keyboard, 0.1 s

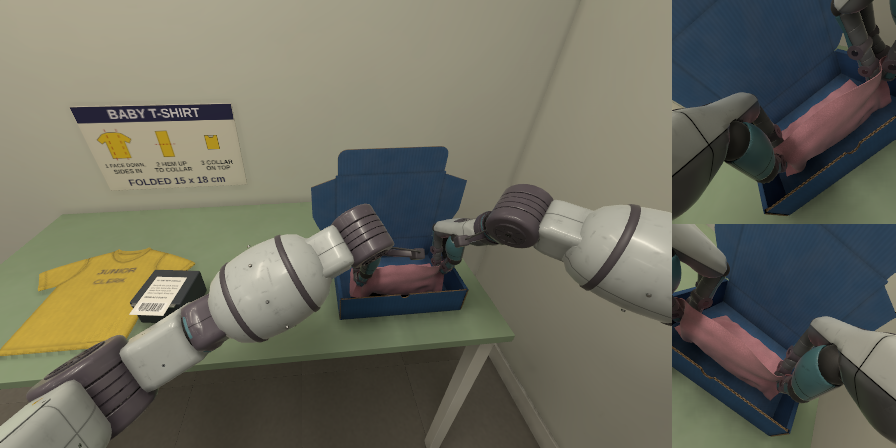R 258 489 521, -1 100 2, -24 -2 97, 0, tips 20 53 152, 31 64 155, 5 57 152. L 68 512 504, 0 100 2, -4 2 -100, 0, tips 13 -52 151, 30 -54 152, 6 -66 157. Base. Head -5 35. Camera 1381, 0 57 82, 100 0 0

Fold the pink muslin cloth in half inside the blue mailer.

R> f1 k1 L> f1 k1
